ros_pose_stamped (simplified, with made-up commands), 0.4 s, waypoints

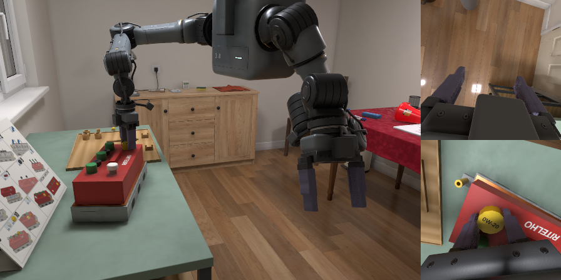R 408 -159 143, 0 0 -100, -20 98 0, 44. L 221 595 227, 16 41 -90, 98 -19 9, 94. Base. Camera 666 942 511, -45 -84 -31, -88 47 1
right_pose: {position: {x: 0.4079, y: -0.1593, z: 0.1434}, orientation: {x: 0.099, y: -0.995, z: 0.002, w: 0.001}}
right_gripper: {position: 0.0443}
left_pose: {position: {x: 0.2206, y: 0.5950, z: 0.2272}, orientation: {x: -0.745, y: -0.627, z: -0.201, w: 0.109}}
left_gripper: {position: 0.0940}
base: {forward: 0.0000, left: 0.0000, turn_left: 0.000}

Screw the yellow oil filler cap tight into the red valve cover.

right_pose: {position: {x: 0.4087, y: -0.1587, z: 0.1425}, orientation: {x: 0.013, y: -1.000, z: 0.001, w: 0.001}}
right_gripper: {position: 0.0593}
left_pose: {position: {x: 0.2208, y: 0.5952, z: 0.2274}, orientation: {x: -0.745, y: -0.627, z: -0.201, w: 0.109}}
base: {forward: 0.0002, left: 0.0001, turn_left: 0.000}
